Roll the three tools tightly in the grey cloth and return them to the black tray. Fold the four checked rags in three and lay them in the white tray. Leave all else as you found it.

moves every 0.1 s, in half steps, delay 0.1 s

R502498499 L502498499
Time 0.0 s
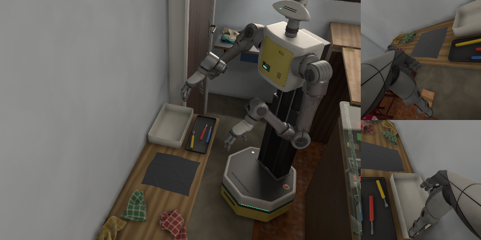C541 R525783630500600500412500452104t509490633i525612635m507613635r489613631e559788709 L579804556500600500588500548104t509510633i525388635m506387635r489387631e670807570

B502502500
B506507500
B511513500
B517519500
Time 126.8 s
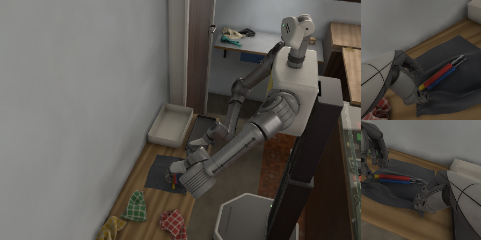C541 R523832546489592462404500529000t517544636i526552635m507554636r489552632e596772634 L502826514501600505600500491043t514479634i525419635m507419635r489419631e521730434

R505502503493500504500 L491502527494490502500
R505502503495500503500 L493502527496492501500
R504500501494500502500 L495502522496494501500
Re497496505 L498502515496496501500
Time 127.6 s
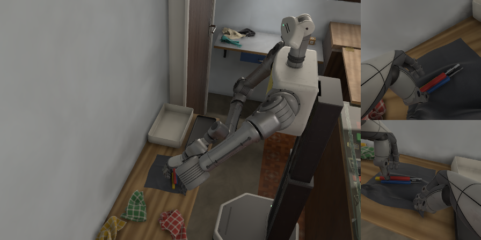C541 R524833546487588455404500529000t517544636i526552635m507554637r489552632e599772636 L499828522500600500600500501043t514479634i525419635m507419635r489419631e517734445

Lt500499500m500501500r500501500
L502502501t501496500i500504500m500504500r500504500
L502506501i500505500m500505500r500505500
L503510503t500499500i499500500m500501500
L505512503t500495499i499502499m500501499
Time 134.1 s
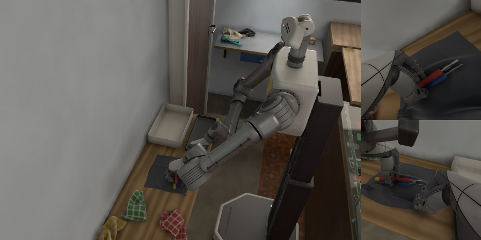C541 R524833546487589455404500529000t517544636i526552635m507554637r488552632e599772636 L500836523500600500600500500024t515471634i525431635m507430635r489433631e519739448

Lr500501500
Lr500499500
Lr500499500
Lr500501500
Lr499500500
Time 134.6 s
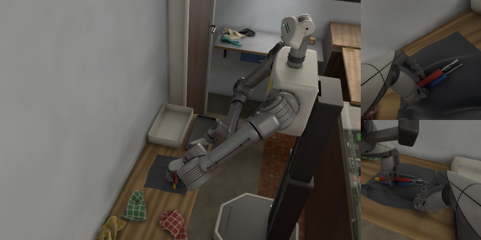C541 R524833546487589455404500529000t517544636i526552635m507554637r488552632e599772636 L500836523500600500600500500024t515471634i525430635m507430635r489433631e519739448

Lr499500500
Lr500501500
L502498501500502500500r501500500
L504498501500506500500
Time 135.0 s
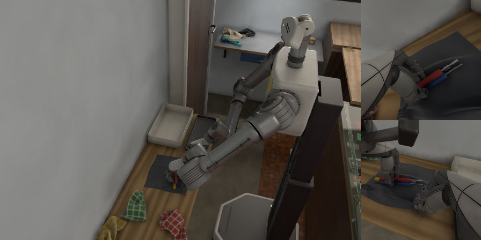C541 R524833546487589455404500529000t517544636i526552635m507554637r489552632e599772636 L500836523500600500600500500024t515471634i525430635m507430635r488433631e519739448

L506498500500508500500
L506498500500510500500
L506498500500514500500m500502500
L509498502500514500500
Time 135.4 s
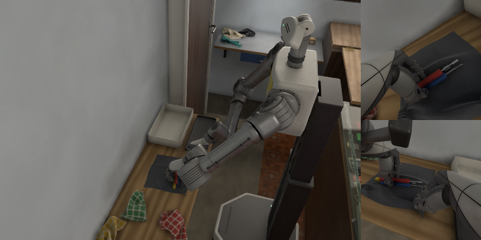C541 R524833546487589455404500529000t517544636i526552635m507554637r489552632e599772636 L501836523500600499600500492024t515471634i525430635m507430635r489433631e519737447

L509498502500514500500m500502499
L509498502500514500500
L507498502502514499500e495488497
L506498500502514499500
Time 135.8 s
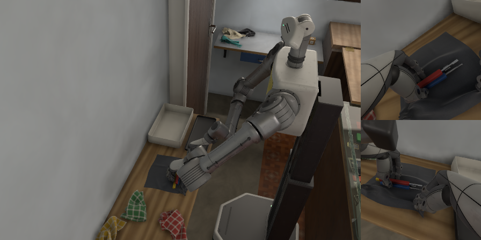C541 R524833546487589455404500529000t517544636i526552635m507554637r488552632e599772636 L502836523500600500598500482024t515471634i525430635m507430635r489433631e519737446

L506498500500512500500
R502498499 L506498500500510500500i500503500
L506498500500508500500
L504498501500506500500
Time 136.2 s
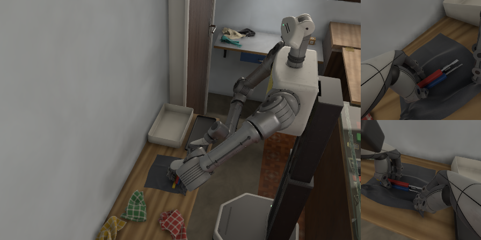C541 R524833546487589455404500529000t517544636i526552635m507554637r488552632e599772636 L503835523500600500597500474024t515471634i525430636m507430635r489433631e518735445

hold
Lt500494499i499504499m500503499
hold
hold
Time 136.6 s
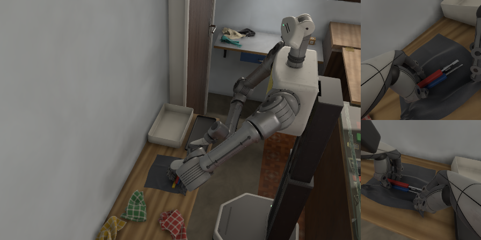C541 R523833546487589455404500529000t517544636i526552635m507554637r489552632e599772636 L503835523500600500596500472024t515470634i525431636m507431635r489433631e518734444

hold
hold
Lt500493499
Lt500496499i500502499m500501499
Lt500499500i500501500m500501500
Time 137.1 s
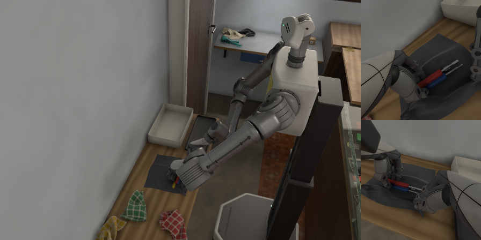C541 R523833546487589455404500529000t517544636i526552635m507554637r489552632e599772636 L503835523500600500596500472023t515470634i524431636m507431635r489433631e518734444

Lt500501500i500499500m500499500
Lr500499500
Lt500501500i500499500m500499500r500498500
Lt500501500i500499500m500499500r500498500
Lt499504500i500496500m500496500r500496500
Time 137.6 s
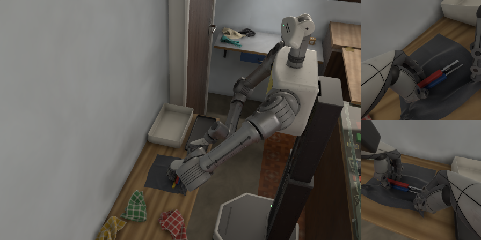C541 R523833546487589455404500529000t517544636i526552635m507554637r488552632e599772636 L503835523500600500596500472026t515472634i524429636m507429635r489432631e518734444

hold
Lt500501500i500496500r500495500
Li500498500r500496500
hold
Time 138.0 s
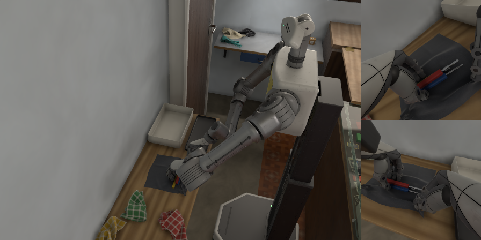C541 R523833546487589455404500529000t517544636i526552635m507554637r488552632e599772636 L503835523500600500596500472033t514475634i525425636m507426635r489427631e518734444

hold
L502490501i500501500
L502480499m500499501
L501474498
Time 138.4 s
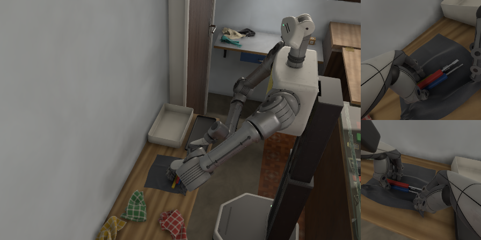C541 R523833546487589455404500529000t517544636i526552635m507554637r488552632e599772636 L503834523500600500596500472033t514474634i525425636m507425635r489425631e518733444

L501472498e491480496
L502476499
L503482497
L500490484499500498500
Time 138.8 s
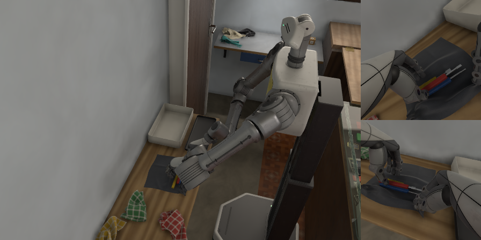C541 R524833546487589455404500529000t517544636i526552635m507554637r488552632e599772636 L503830523500600500596500472033t514474634i525425636m507424636r489425631e517730443

L498496469498500494500
L496500453498500492500e503472470
L492498440497500490500e503462464
L491498434497500488500
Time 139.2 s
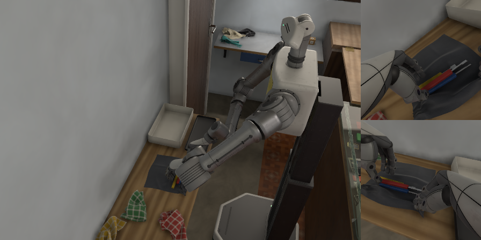C541 R524833546487588455404500529000t517544636i526552635m507554637r489552632e599772636 L502829516504600499596496472033t514474634i525425636m507424636r489425631e517726438

L491498436497500488500
L494498446497500490500
L498498461498500492500
L501504479
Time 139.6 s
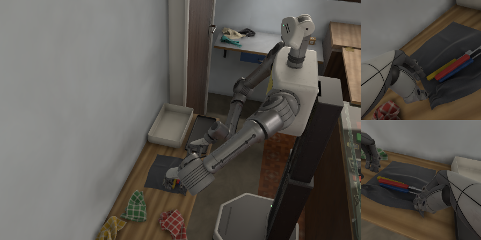C541 R523833546487589455404500529000t517544636i526552635m507554637r489552632e599772636 L500829501512599497595487472033t514474634i525425636m507424636r489425631e520718428

L502510491
L503516497e498510509
L504520499
L502518499
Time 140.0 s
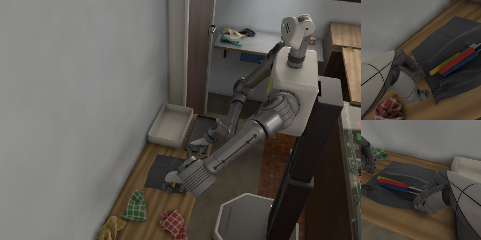C541 R523833546487589455404500529000t517544636i526552635m507554637r489552632e599772636 L501831499514599496595486472033t514474634i525425636m507424636r489425631e521719428

L502514499
hold
hold
L502498501
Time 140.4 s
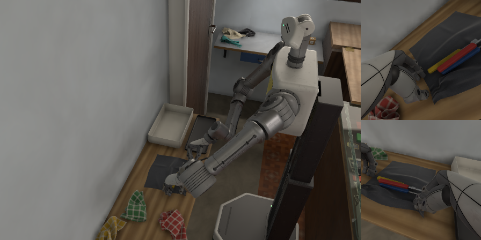C541 R523833546487589455404500529000t517544636i526552635m507554637r488552632e599772636 L500835499514599496595486472033t514474634i525425636m507424636r489425631e521721428

hold
L503498503
L504498507
L506498513
L507498519
L508498521
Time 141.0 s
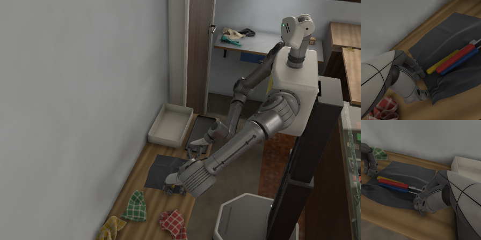C541 R523833546487589455404500529000t517544636i526552635m507554637r489552632e599772636 L501835500514599496595486472033t514474634i525425636m507424636r489425631e521722429

L508498521
L508498521
L507498517e490502517
L506498513
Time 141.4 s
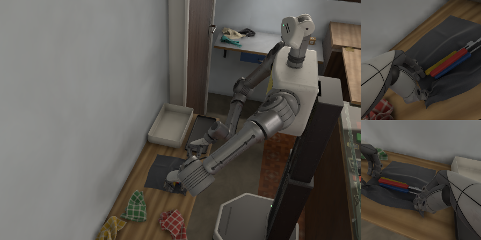C541 R523833546487589455404500529000t517544636i526552635m507554637r489552632e599772636 L502835504514599496595486472033t514474634i525425636m507424636r489425631e520724432

hold
hold
hold
R500496500504500499500 L501494498
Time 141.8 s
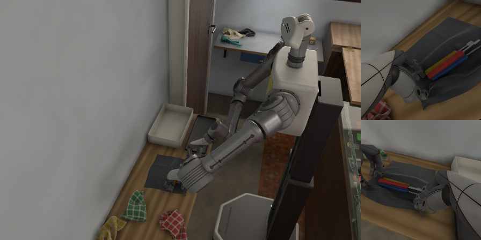C541 R523833546487589455404500529000t517544636i526552635m507554637r489552632e599772636 L503835506514599496595486472033t514474634i525425636m507424636r489425631e519724433

R496492501508500498500 L501490496
R494490500512500497500 L502486493
R494490500514500496500 L504484491
R494488500514500496500 L504484491
